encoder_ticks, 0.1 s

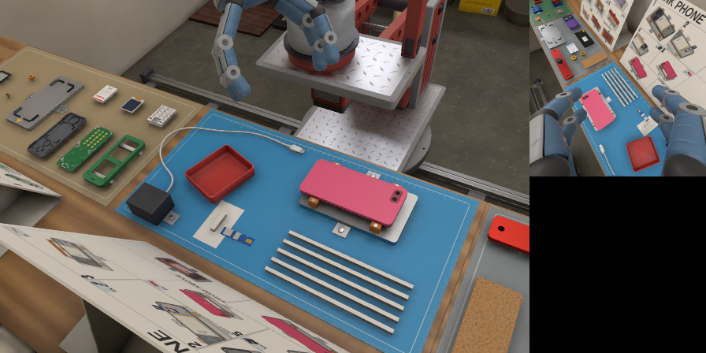R joints -6 -6 125 50 42 6, 753 178 1074, 39 56 -73, 83 -55 3, 99, tips 18 -58 147, 18 57 147, -18 57 147, -18 -57 147. Torso joints 294. Camera 1123 428 1404, -50 -42 -76, -52 84 -12
1976,1975,3467,2618,2524,2122,99,18,-58,147,18,57,147,-18,57,147,-18,-57,147,294

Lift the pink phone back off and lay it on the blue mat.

1931,2018,3458,2526,2529,2163,92,18,-53,147,18,53,147,-18,53,147,-18,-53,147,294
